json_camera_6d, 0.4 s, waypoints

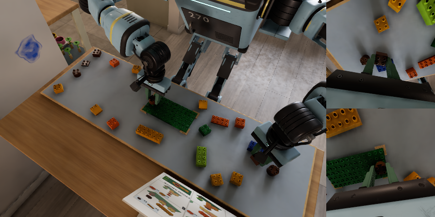R -39 -38 777, -8 58 81, -85 -46 24, 30. L 298 150 620, -1 57 82, -44 -74 51, 30. Base. Camera 660, 1 -57 -82
{"right": {"position": [-0.039, -0.038, 0.777], "rotation": [-0.519, 0.673, -0.527, -0.851, -0.465, 0.245], "gripper": 0.030}, "left": {"position": [0.298, 0.150, 0.620], "rotation": [-0.896, 0.360, -0.259, -0.444, -0.736, 0.511], "gripper": 0.030}, "base": [0.000, 0.000, 0.000]}

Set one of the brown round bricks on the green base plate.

{"right": {"position": [-0.044, -0.034, 0.781], "rotation": [-0.520, 0.677, -0.520, -0.851, -0.465, 0.246], "gripper": 0.000}, "left": {"position": [0.297, 0.149, 0.620], "rotation": [-0.896, 0.360, -0.259, -0.443, -0.736, 0.511], "gripper": 0.000}, "base": [0.000, 0.000, 0.000]}
